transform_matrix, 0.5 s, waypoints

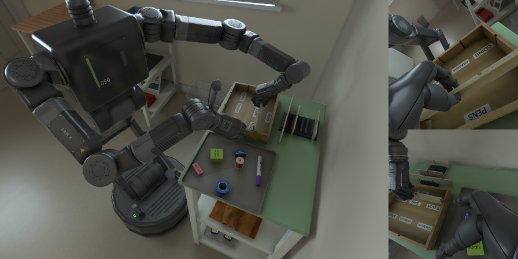R 422 205 966, -44 56 -70, 89 37 -26, 96, tips 15 -12 123, 21 106 124, 4 106 125, -13 107 122, -28 104 102. L 419 456 883, 2 3 -100, 94 35 2, 4, tips 16 -38 125, 23 -57 125, 5 -57 125, -9 -41 58, -20 -38 57. Base. Camera 739 -277 1565, -48 46 -74, 73 68 -5
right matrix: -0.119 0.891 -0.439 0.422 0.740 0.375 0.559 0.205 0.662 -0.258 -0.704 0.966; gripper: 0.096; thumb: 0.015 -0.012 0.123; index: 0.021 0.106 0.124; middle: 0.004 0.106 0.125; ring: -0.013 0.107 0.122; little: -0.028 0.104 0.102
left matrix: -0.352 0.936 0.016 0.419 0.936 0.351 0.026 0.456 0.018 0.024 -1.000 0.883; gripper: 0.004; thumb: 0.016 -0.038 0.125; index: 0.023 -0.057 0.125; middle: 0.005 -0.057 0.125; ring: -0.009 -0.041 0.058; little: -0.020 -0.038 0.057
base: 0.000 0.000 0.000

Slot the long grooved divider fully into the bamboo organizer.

right matrix: -0.119 0.890 -0.439 0.422 0.740 0.375 0.558 0.205 0.662 -0.258 -0.704 0.966
left matrix: -0.351 0.936 0.030 0.419 0.936 0.352 -0.009 0.458 -0.020 0.025 -0.999 0.873; gripper: 0.000; thumb: 0.017 -0.061 0.115; index: 0.021 -0.045 0.121; middle: 0.005 -0.046 0.120; ring: -0.010 -0.041 0.058
